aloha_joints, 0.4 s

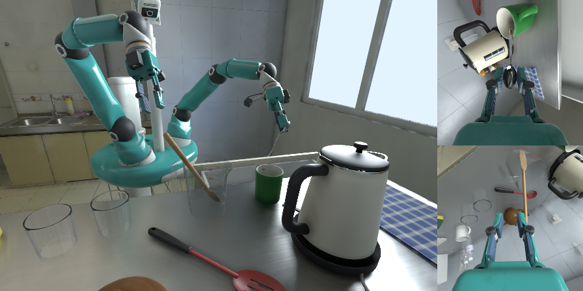R joints -7 -10 100 139 -66 -100, 434 -354 427, 48 -26 -84, 84 41 36, 28. L joints -21 48 53 8 45 33, 698 -56 341, 49 -55 -67, -16 70 -69, 27. Torso joints 511. Camera 859 -737 525, -48 80 -36, 86 51 1
[-0.363, 0.835, 0.928, 0.132, 0.780, 0.577, 0.28, -0.129, -0.170, 1.745, 2.434, -1.146, -1.740, 0.29, 0.511]

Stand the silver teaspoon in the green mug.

[-0.410, 0.906, 0.819, 0.144, 0.763, 0.307, 0.01, -0.129, -0.169, 1.744, 2.434, -1.146, -1.741, 0.29, 0.511]
